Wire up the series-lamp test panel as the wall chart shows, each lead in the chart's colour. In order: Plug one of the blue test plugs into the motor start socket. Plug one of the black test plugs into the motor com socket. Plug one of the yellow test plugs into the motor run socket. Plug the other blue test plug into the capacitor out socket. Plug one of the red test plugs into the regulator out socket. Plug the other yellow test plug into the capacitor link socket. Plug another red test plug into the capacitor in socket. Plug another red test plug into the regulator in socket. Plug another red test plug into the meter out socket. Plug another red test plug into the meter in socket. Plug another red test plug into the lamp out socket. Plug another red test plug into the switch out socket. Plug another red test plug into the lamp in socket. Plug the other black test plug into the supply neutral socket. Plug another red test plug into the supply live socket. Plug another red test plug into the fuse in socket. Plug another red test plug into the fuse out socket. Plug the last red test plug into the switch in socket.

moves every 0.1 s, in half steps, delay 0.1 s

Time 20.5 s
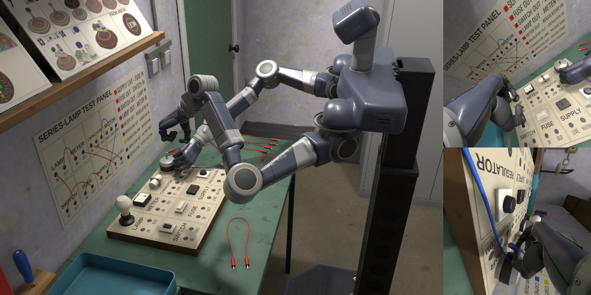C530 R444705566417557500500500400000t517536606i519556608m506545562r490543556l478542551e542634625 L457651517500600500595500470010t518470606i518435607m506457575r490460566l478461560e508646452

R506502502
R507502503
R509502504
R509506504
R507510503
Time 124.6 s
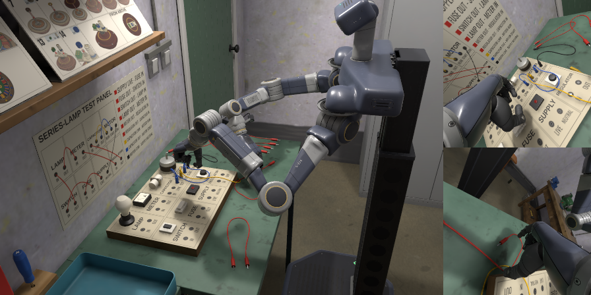C530 R517701557485598484574500432049t515502624i515589624m506543574r490540566l478540559e549655642 L466680531500600500575500434009t518470607i518435608m506456574r490460566l478461560e530670467

R510448579501508498500t500511484i501490486e528478560 L544474513499474502500
R510454601501518496500t501511488i502490492e543478577 L553484519500468500500
R510464607504528495500t501512494i501490498e554488577 L557492520500464500500
R510472607505534493500t501510498i501489500e561492573 L560500521500464500500
R508476606505538493500t501510499i500495500e566490569 L565504521500464500500
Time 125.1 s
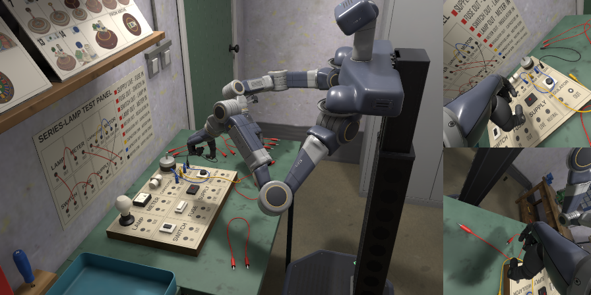C530 R519690581485598488562500421020t516522607i517570608m506543574r490540566l478540559e561651661 L479675535499600499590500457009t518470607i518435608m506456574r490460566l478461560e531672468

R510480607505540493500t500502500i500499499e570492562 L567510520499464497500e487494510
R510482607506540491500t500500498i501495497m500500499r500500499l501500499e571492554 L567512520499466497500e480472501
R510484607504540491500t500497500i500498500m500500501r500500501l501499501e570492547 L567516522500468500500e477462499
R510486607504540491500t501502500m500500501r500500501e570492540 L563520520500468500500e472460506
R510488607504540491500i500500501m500500501l500500501e569492533 L554518517500472500500e471464512
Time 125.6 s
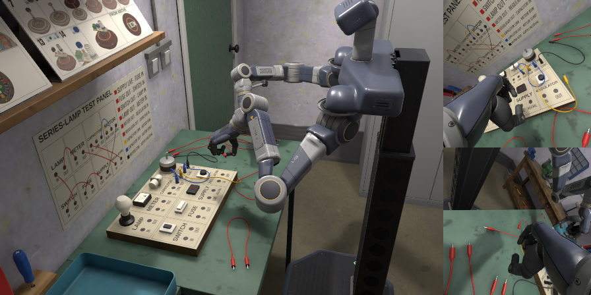C530 R521685611490599496528499404013t517526606i518565607m506543574r490540566l479539559e581649676 L497679540500600499599500488009t518470607i518435608m506456574r490460566l478461560e526665470

R510488607501542492500t501509497i502491496m500500498r500500498l500501498e566492528 L544516513500478500500e474468516
R509490602501542492500t500502500i500499500m500501500r499500500l500500499e561492524 L541518512501480498500e475474520
R509490598502542490500e554490517 L539520511501480498500e473474524
R508492585501536492500i499505502m500500501r500500501l500500501e542492512 L536522512500480500500e471460525
R506494571500528494500e531494508 L539522511500480500500e468444526
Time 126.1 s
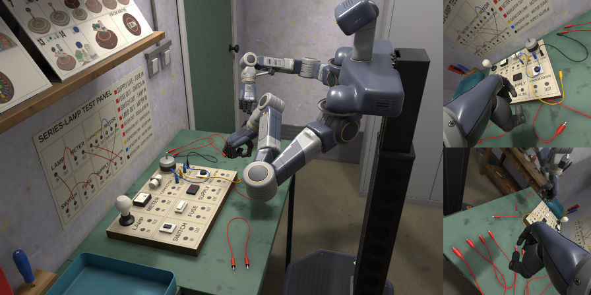C530 R524682639498600500489500401008t518530606i518563607m506544574r490540566l479539559e598647682 L508684544500600500600500509009t518470607i518435608m506456574r490460566l478461560e518656475

R505496553500516496500e517494505 L539526511501480498500e470440533
R504496534501506498500 L539530511501480498500e472446545
R503498514 L539534511500478500500e472456556
L541542510500478500500e475470559
L545558511500480500500e477476569
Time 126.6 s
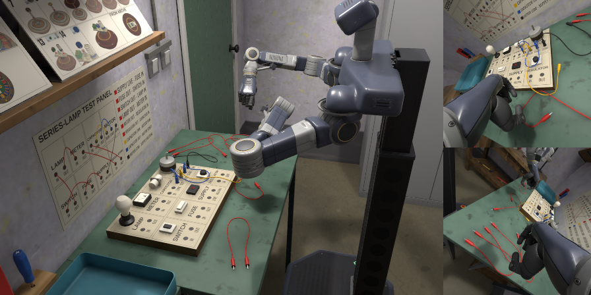C530 R525682650500600500478500402009t517530606i518565608m506544574r490540566l479539560e601646683 L519693547500600499596500528009t518470607i518435608m506456574r490460566l478461560e511644488

L544572513501482498500e482478574
L535574509500488500500e486484568
L522570504500494500500e494502547
R501498498 L513552501e498514521
L505532498
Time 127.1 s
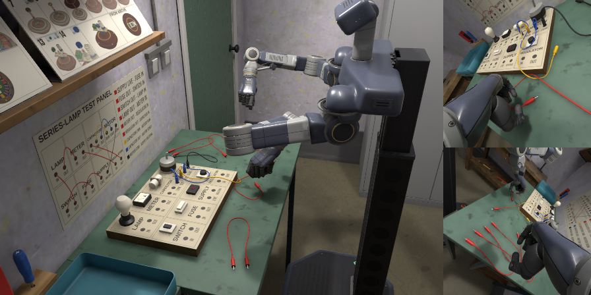C530 R525682650500600500479500402009t517530606i518565608m506544574r490540566l479539560e601646683 L528712550500600499592500539009t518470607i518435608m506456574r490460566l478461560e508642503

L503516497
hold
hold
hold
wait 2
R501498496
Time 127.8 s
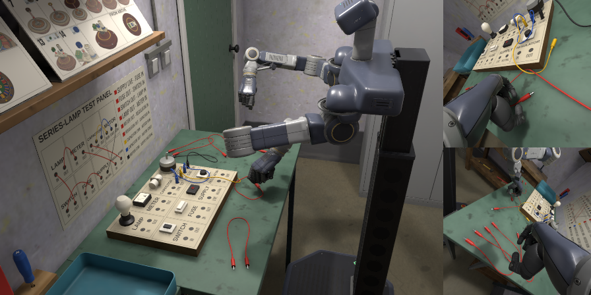C530 R525682650500600500479500402009t517530606i518565608m506544574r490540566l479539560e601646682 L528715550500600499592500539009t518470607i518435608m506456574r490460566l478461560e508644503

R500498494 L499498497
hold
L501500498
R503498499
L501502498
L493514497
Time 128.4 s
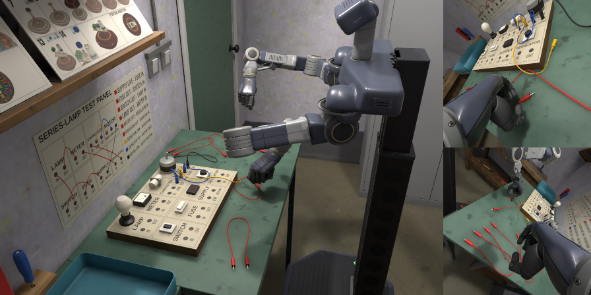C530 R525682649500600500479500402009t517530606i518565608m506544574r490540566l479539560e601646682 L528715550500600499592500539009t518470607i518435608m506456574r490460566l478461560e508644503

L486528497500502500500
L491532496
L497528497
L501518498
L503512499e498498506
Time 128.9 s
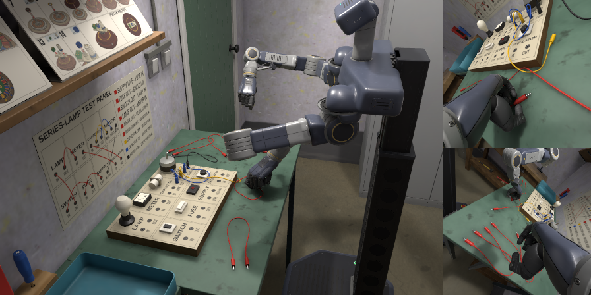C530 R525682649500600500479500402009t517530606i518565608m506544574r490540566l479539560e601646682 L525722549501600499592500538009t518470607i518435608m506456574r490460566l478461560e508646502

Le499498504
hold
Lt500501500
hold
Lt500496500i500503501
Li500504501
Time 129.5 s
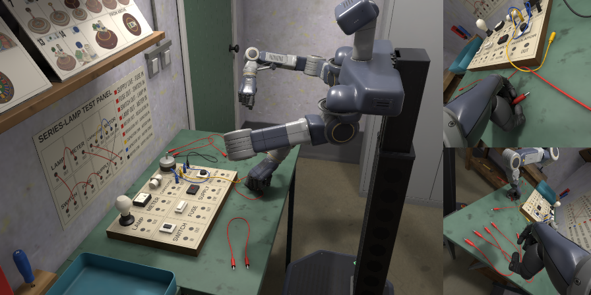C530 R525682649500600500479500402009t517530606i518565608m506544574r490540566l479539560e601646682 L525723549500600499592500538009t518470606i518436607m506456574r490460566l478461560e508646502

hold
Lt500498500i501504500
Lt500498500i501504500
Li500504501
Lt500500501i499499501
